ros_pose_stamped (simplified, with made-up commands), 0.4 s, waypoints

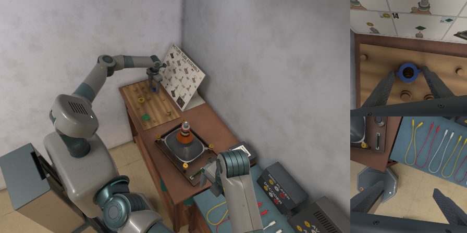R 348 -399 379, 0 0 -100, 0 -100 0, 128. L 715 535 30, -1 10 -100, 6 -99 -10, 72. Base. Camera 54 -508 1144, 42 50 -76, 78 -63 2
right_pose: {position: {x: 0.3480, y: -0.3991, z: 0.3792}, orientation: {x: 1.000, y: -0.001, z: -0.001, w: 0.000}}
right_gripper: {position: 0.1280}
left_pose: {position: {x: 0.7151, y: 0.5349, z: 0.0304}, orientation: {x: -0.998, y: -0.032, z: 0.002, w: 0.050}}
left_gripper: {position: 0.0723}
base: {forward: 0.0000, left: 0.0000, turn_left: 0.000}

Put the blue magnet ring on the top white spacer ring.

right_pose: {position: {x: 0.3477, y: -0.3993, z: 0.3792}, orientation: {x: 1.000, y: -0.001, z: 0.000, w: 0.000}}
left_pose: {position: {x: 0.7153, y: 0.5348, z: 0.0306}, orientation: {x: -0.999, y: -0.027, z: -0.001, w: 0.046}}
left_gripper: {position: 0.0563}
base: {forward: 0.0001, left: -0.0002, turn_left: -0.001}
